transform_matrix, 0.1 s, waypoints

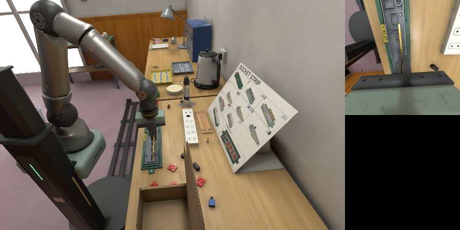R 29 -397 65, 0 0 -100, 21 -98 0, 3. Base. Camera -508 -584 575, 80 15 -58, 14 -99 -6
matrix: 0.978 0.210 -0.001 0.029 0.210 -0.978 -0.001 -0.397 -0.001 0.001 -1.000 0.065; gripper: 0.003
base: 0.000 0.000 0.000

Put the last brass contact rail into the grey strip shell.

matrix: 0.978 0.208 0.003 0.012 0.208 -0.978 -0.007 -0.378 0.002 0.007 -1.000 0.050; gripper: 0.000
